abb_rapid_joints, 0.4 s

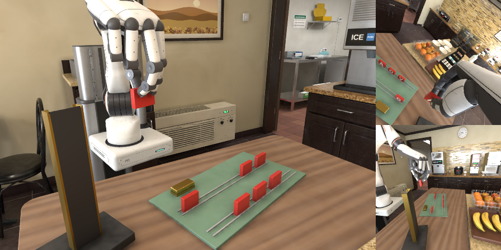R joints 29 9 76 4 78 -66, 631 -198 332, 3 1 -100, 98 17 3, 7, tips 22 51 176, 33 80 178, 9 80 178, -14 60 79, -31 60 72. Torso joints 430. Camera 1095 -450 421, -74 59 -32, 62 78 -2
MoveAbsJ [29.3,9.0,75.8,4.0,77.6,-65.7], vmax, fine, tool0;
g_MoveTo 7.2;
Set_thumb [21.8,51.2,176.4];
Set_index [33.2,79.9,178.3];
Set_middle [9.0,79.5,177.9];
Set_ring [-14.1,60.1,79.5];
Set_little [-31.1,59.7,72.1];
Set_torso [429.9];

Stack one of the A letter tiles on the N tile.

MoveAbsJ [38.0,20.6,54.3,0.8,94.1,-76.6], vmax, fine, tool0;
g_MoveTo 0.0;
Set_thumb [22.7,63.1,173.3];
Set_index [32.5,73.9,176.2];
Set_middle [8.6,73.5,175.2];
Set_ring [-14.1,59.9,79.5];
Set_little [-30.5,59.7,71.9];
